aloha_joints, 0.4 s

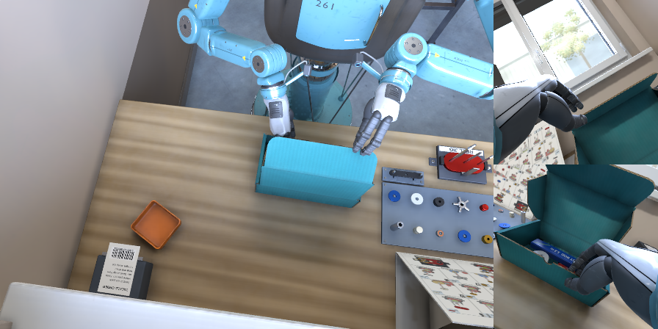R joints 19 30 -43 132 7 -74 62, 415 -66 74, 8 38 -92, 100 2 9, 12, tips 16 32 124, 21 59 125, 4 59 126. L joints 73 40 -86 140 -17 -85 94, 494 63 269, 70 -28 -66, -69 0 -73, 16, tips 14 -29 124, 21 -58 126, 4 -62 125. Torso joints 268. Base. Camera 820 -118 969, -33 -6 -94, -17 99 0
[1.273, 0.698, -1.503, 2.441, -0.302, -1.488, 1.642, 0.16, 0.014, -0.029, 0.124, 0.021, -0.058, 0.126, 0.004, -0.062, 0.125, 0.339, 0.517, -0.755, 2.303, 0.123, -1.296, 1.082, 0.12, 0.016, 0.032, 0.124, 0.021, 0.059, 0.125, 0.004, 0.059, 0.126, 0.268, 0.000, 0.000, 0.000]

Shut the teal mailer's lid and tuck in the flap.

[1.460, 0.504, -1.285, 2.273, 0.314, -1.629, 1.458, 0.72, 0.015, -0.003, 0.124, 0.021, -0.088, 0.125, 0.004, -0.088, 0.125, 0.391, 0.676, -0.723, 2.326, 0.365, -1.092, 0.906, 0.19, 0.015, 0.031, 0.124, 0.021, 0.063, 0.125, 0.004, 0.063, 0.126, 0.268, 0.000, 0.000, 0.000]
